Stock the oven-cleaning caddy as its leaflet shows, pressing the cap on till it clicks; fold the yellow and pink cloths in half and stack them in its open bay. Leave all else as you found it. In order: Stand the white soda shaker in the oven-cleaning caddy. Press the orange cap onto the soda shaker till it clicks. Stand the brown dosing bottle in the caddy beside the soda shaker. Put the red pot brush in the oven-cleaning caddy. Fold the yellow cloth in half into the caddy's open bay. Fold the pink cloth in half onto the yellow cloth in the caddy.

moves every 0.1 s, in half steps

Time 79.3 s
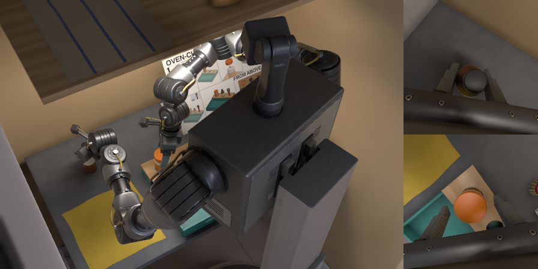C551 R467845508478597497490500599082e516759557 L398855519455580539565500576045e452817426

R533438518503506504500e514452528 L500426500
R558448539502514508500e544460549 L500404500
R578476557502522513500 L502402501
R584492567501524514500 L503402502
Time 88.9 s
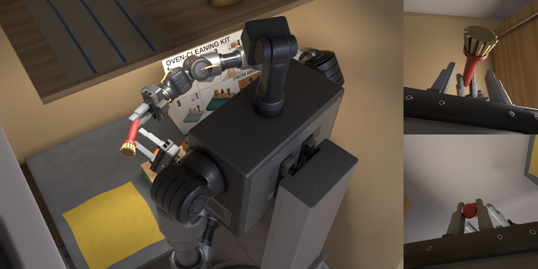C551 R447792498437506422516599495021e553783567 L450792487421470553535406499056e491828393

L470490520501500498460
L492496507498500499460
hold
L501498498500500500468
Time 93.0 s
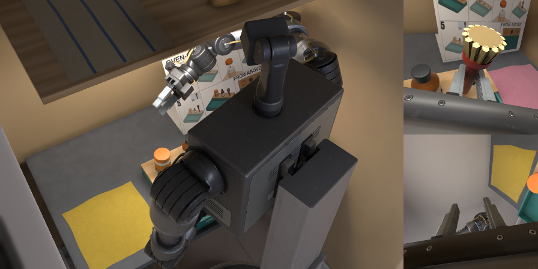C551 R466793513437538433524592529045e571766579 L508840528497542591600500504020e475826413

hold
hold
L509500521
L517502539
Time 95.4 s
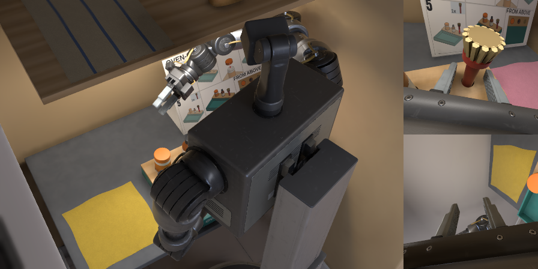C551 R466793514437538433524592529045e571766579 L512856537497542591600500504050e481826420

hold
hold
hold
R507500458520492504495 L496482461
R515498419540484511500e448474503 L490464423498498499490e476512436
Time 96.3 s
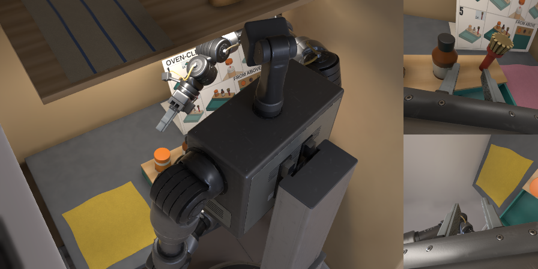C551 R468795493442558443507573568040e552759578 L501847517488544589598489519040e477828402

R469552494549480511500 L410478439499464477500
R456566512549480511500 L410476436499464477500e497498448
R446572523548482513500 L409476433498464478500e494496453
R442574530546482512500 L410478436498466478500e497496460
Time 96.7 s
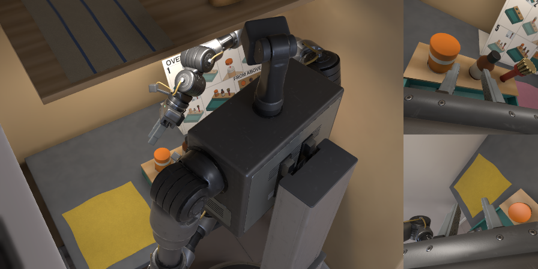C551 R459809494443571458490544589040e538759572 L482842503474548583586474543040e475827390

R442578534549482511500 L409480441497464476500e496496466
R441578536549482511500 L407482449499464477500e494498478
R441578536548480513500 L403486456499464477500e488498489
R442576534548482513500 L400490463498466478500e481498501
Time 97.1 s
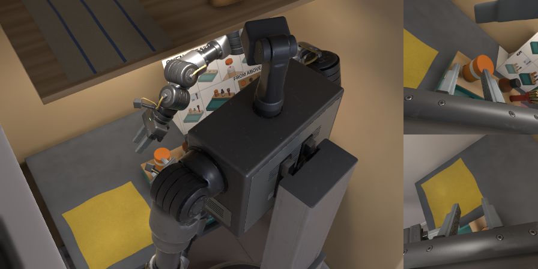C551 R446826502442578476473509596040e528763565 L462838491463555575567460563040e473826384

R439576535548482513500 L396492472497464477500e473496512
R443568532544484511500 L399496480497464476500e465494522
R466542520528490507500 L396500490499466477500e451492526
R489514508 L395504496498466478500e440490526
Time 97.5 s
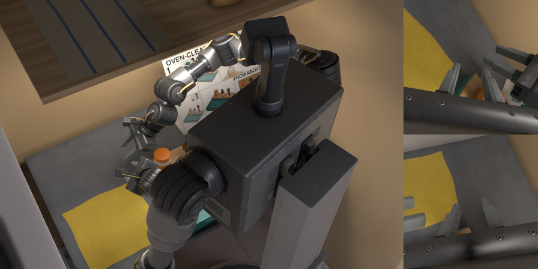C551 R435839508438578493462478590040e521767558 L440837487455563563541451577040e464825388

L399504501498468478500e436482517
L406502505497470480500e465490506
L406504505497472480500e528510520
L405504502499470481500
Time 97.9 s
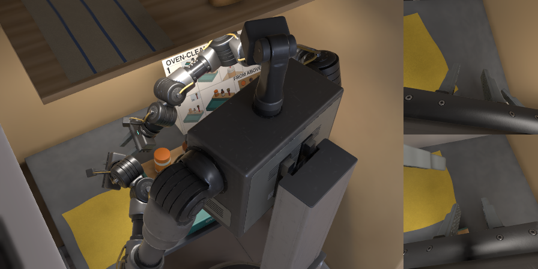C551 R435839508437578493462477590040e521767558 L418838488452572551514449585040e459824392

L409508500500470479500
R502500501 L402508503498468478500
L399508505497468476500
L393504507499468477500
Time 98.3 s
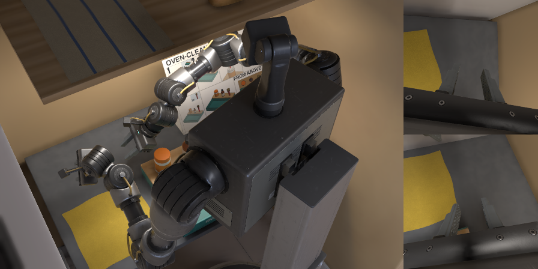C551 R436839508437578493463477590040e521767558 L397839488454580539485450585040e465825412

L413506504499472481500
L456502501
L489498499
hold
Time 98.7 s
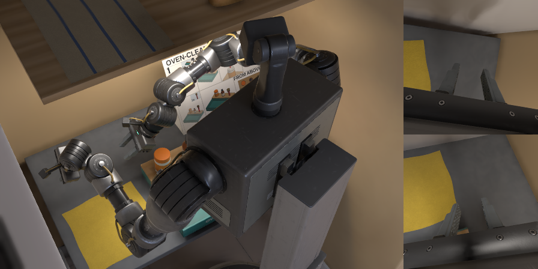C551 R435840508438578493462478590040e521767558 L385840489457584533470452582040e459821420

hold
L502500501500500500500
hold
hold
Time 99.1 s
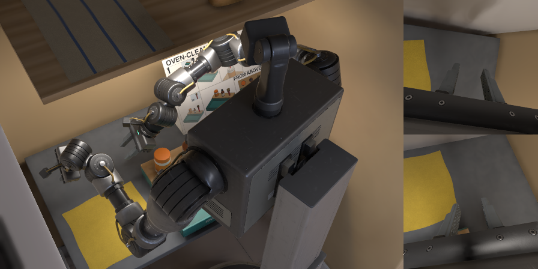C551 R435840508437578493462478590040e521767558 L385840489457584533470452582040e459821420

R500500500
R500500500
hold
hold
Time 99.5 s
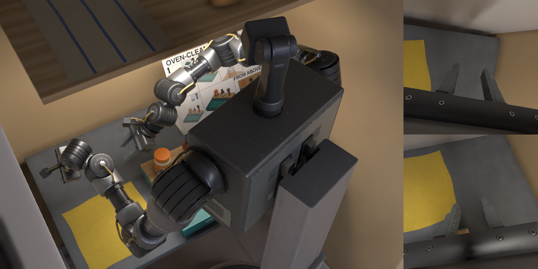C551 R435840508437578493462478590040e521767558 L385840489457584533470452582040e459821420

B497500501
B487500506
B472500514
B459499521
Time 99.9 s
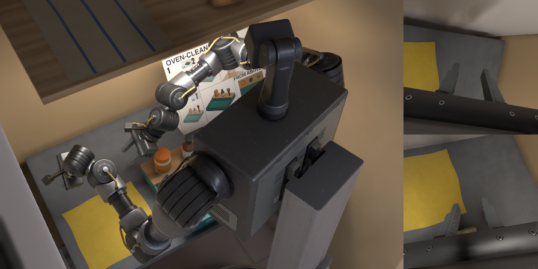C551 R438841501438578491460478589040e523767553 L389841480457584532468453582040e463821415

L507492488 B449499526
R506494490 B443499527
R502498497 B443499527
B449499526
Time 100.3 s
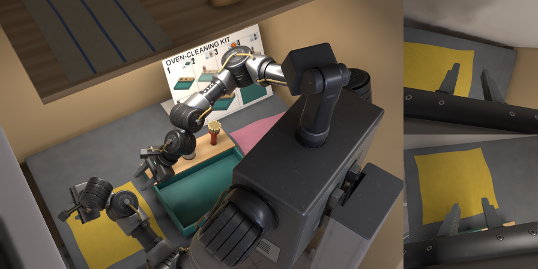C551 R452839474438578487453477585040e530768535 L404840449453584529461452579040e482821392

B460499521
B472499514
R497502505 L497504505 B487500505
hold
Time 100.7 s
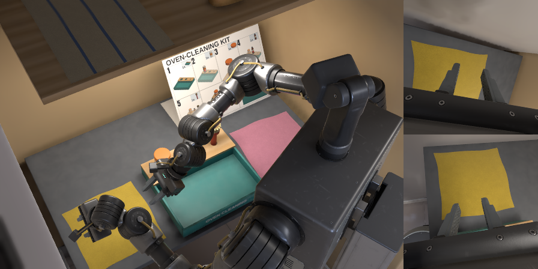C551 R458839463439578485450477584040e535768526 L411839437452584527459451577040e493822381

hold
hold
L501498498
hold
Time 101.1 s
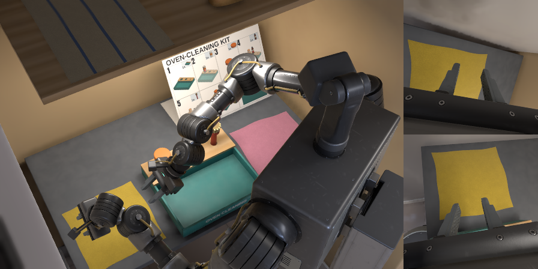C551 R457840465439578485450478584040e535767526 L411840439453584527459452577040e493821381

hold
hold
hold
R483538514492500489500 L490530510486500483500
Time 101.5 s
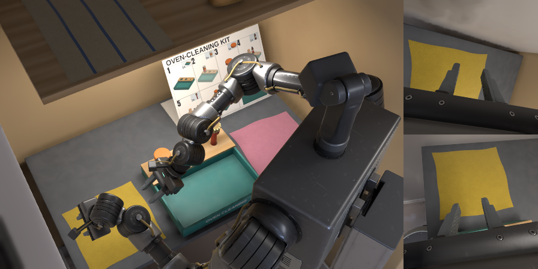C551 R457840465440578484450478584040e535767526 L411841439454585526458453578040e493821381

R470576525484500480500 L482560515475500468500
R466592529481500476500 L474572518471500461500
R467590530483500477500 L476570519472500459500
R478580520488500484500e480526450 L482564515471500461500
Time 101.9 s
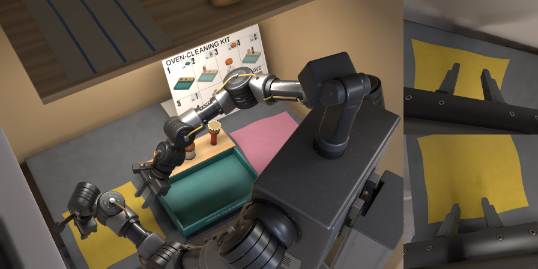C551 R449860471454585474448498585040e532774518 L405856443481598506449485585040e479812393

R490570510495500493500e486528456 L489560512474500465500
R498560503e494530462 L496560507485500478500
R499548502e499526470 L499558502
R500536500 L500552500
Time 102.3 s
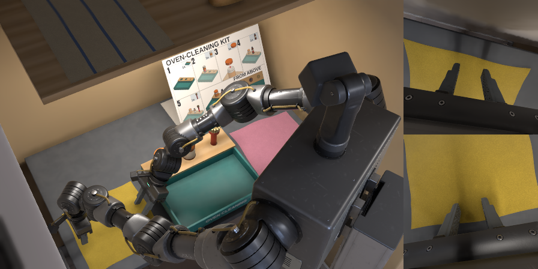C551 R449872472455585472448500585040e530780509 L404869444494600496448500585040e470800404

R501524498500500500490 L500542500
R502512501 L500532500
R502510501500502500490 L500524500500500500490
R502510501500502500490 L499512502
